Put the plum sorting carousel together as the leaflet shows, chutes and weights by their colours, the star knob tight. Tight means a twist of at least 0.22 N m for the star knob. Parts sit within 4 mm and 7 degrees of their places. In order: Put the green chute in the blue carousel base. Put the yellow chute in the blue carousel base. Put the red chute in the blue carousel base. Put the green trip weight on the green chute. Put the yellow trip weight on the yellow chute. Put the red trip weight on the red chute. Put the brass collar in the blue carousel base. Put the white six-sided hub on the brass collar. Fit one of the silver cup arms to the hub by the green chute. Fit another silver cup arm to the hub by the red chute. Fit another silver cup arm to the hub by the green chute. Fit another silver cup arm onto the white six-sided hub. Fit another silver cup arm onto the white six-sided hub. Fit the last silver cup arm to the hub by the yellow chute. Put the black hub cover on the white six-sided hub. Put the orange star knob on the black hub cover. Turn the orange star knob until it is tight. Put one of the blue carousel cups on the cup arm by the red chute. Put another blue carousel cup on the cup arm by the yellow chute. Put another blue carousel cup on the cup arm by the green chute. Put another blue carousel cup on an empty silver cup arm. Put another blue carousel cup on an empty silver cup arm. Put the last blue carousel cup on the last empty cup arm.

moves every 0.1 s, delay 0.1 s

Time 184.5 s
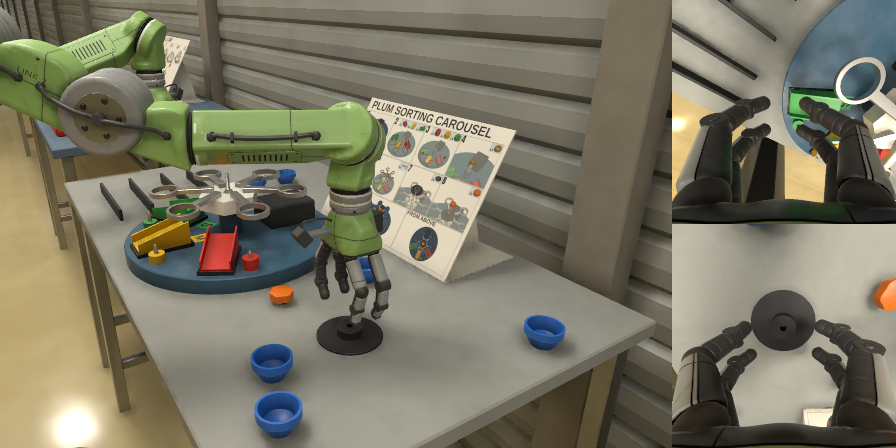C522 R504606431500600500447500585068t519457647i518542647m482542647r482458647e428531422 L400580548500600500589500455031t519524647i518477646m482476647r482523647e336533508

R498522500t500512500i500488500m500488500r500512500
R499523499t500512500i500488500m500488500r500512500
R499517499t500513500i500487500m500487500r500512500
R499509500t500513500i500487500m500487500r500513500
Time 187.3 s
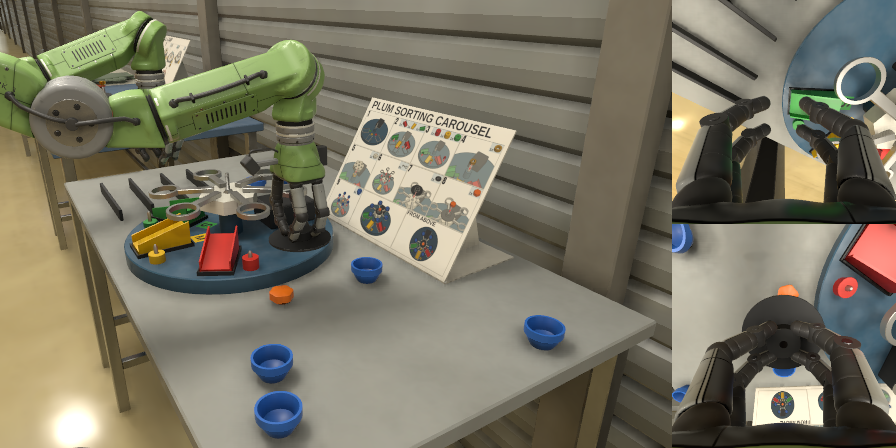C522 R480585465501600500447501585013t519485645i518515645m482515645r482484645e411535432 L400580548500600500589500455031t519524647i518477646m482476647r482523647e336533508

R464479550
R463483551
R463486551
R462486551
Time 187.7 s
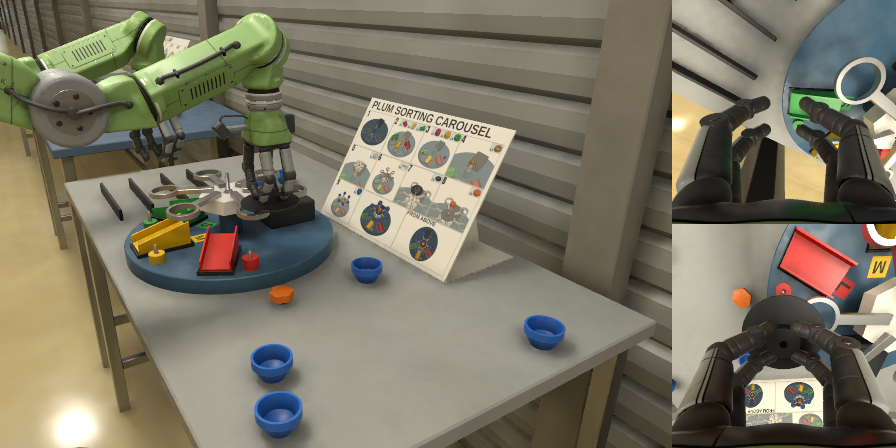C522 R466578486501600500447501585013t519486645i518515645m482515645r482484645e406533440 L400580548500600500589500455031t519524647i518477646m482476647r482523647e336533508

R462488552
R463489551
R465493548
R467496543
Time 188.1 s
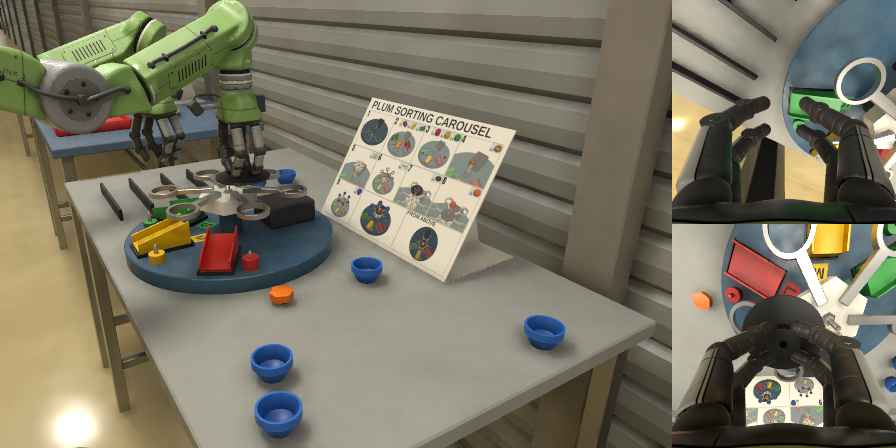C522 R450574507500600499447501585013t519486645i518515645m482515645r482484645e402531450 L400580548500600500589500455031t519524647i518477646m482476647r482523647e336533508

R475499532
R484499520
R493500508t499509497i501485494m501485494r501516494
R498499502i501485494m501485494r501516494
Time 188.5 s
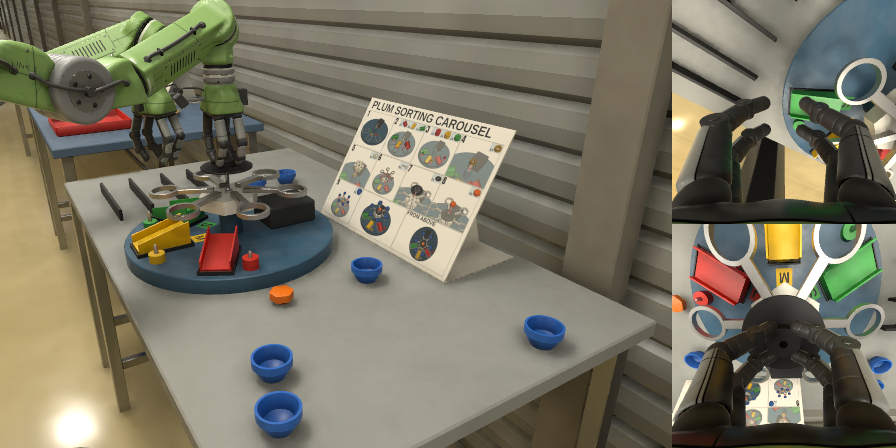C522 R443574517500600499447501585013t519486645i518515645m482515645r482484645e401530455 L400580548500600500589500455031t519524647i518477646m482476647r482523647e336533508

Ri501485494m501485494r501516494
R500499498i501485494m501485494r501516494
Ri501485494m501485494r501516493
Ri501486494m501486494r501516493
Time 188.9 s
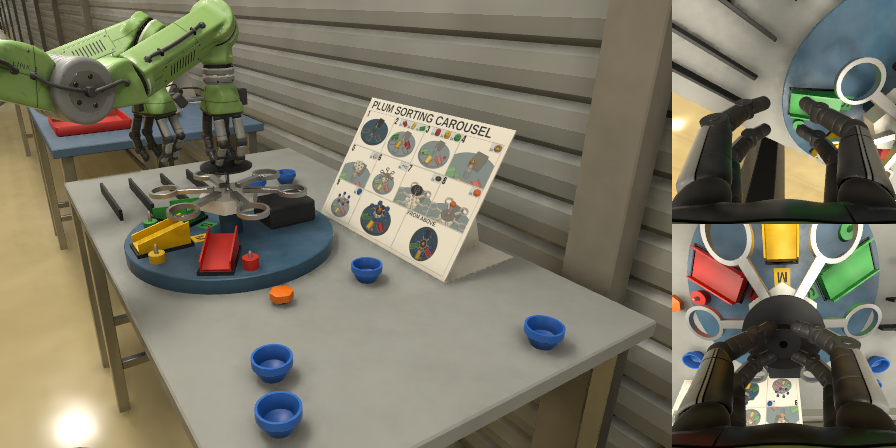C522 R443574517500600500447500585013t519486645i518515645m482515645r482484645e401530455 L400580548500600500589500455031t519524647i518477646m482476647r482523647e336533508

Rt499508496i501486494m501486494r501516493
Ri502486494m502486494r502515494
Ri502486494m502486494r502515494
Ri502485494m502485494r502516494
Rt499509497i502485494m502485494r502516494
Ri502485494m502485494r502516494
